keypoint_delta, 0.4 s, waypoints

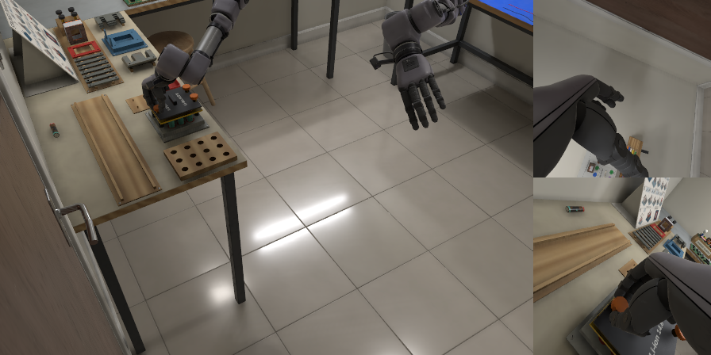R -363 880 1262, 0 100 -2, -73 1 68, 19, tips 15 29 124, 22 64 125, 5 63 125, -12 43 56, -28 40 51. L 333 659 887, 39 78 -49, 32 39 86, 96, tips 15 12 123, 26 -105 124, 5 -106 125, -16 -106 122, -40 -102 103. Base. Camera 1778, -1 69 73, 100 2 0

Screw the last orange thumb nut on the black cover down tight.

R499499499474501505529500501t501508499i500497499m500496498r500500500l500500501 L500500500500500500500501500 B500500500
